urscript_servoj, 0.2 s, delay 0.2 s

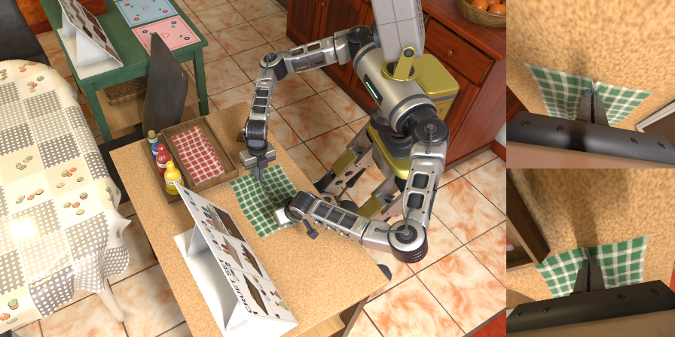R joints 69 19 -85 86 74 -82 146, 448 -24 14, -2 11 -99, -98 -18 0, 2. L joints 71 56 -94 108 -93 53 -32, 415 162 16, 8 -41 -91, 98 18 0, 3. Torso joints 372. Base. Camera 708 842 1181, -17 -60 -78, -96 26 0
servoj([1.2042, 0.3342, -1.4811, 1.4964, 1.2871, -1.4230, 2.5442]) # right
rq_move(249) # right
servoj([1.2436, 0.9812, -1.6385, 1.8769, -1.6281, 0.9310, -0.5538]) # left
rq_move(249) # left
set_torso([0.372])
set_base([0.000, 0.000, 0.0000])

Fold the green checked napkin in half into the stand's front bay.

servoj([1.2231, 0.3419, -1.4650, 1.5183, 1.3015, -1.4499, 2.5529]) # right
rq_move(246) # right
servoj([1.2676, 0.9917, -1.6246, 1.8998, -1.6099, 0.9654, -0.5410]) # left
rq_move(242) # left
set_base([0.000, 0.000, 0.0005])
